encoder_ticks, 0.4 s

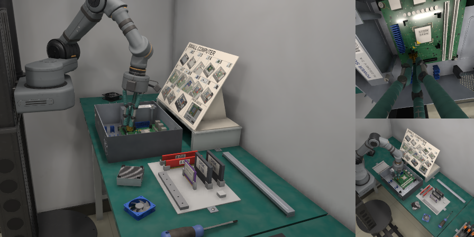R joints -61 105 37 105 -24 53 98, 352 -128 50, -17 -1 -99, 51 -86 -8, 11. Torso joints 718. Base. Camera 101 -1214 491, 37 86 -35, 93 -37 5
1356,3248,2471,3238,1773,2649,3165,11,718,0,0,2048

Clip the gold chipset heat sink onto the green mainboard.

1313,3354,2435,3307,1933,2510,3045,7,718,0,0,2048
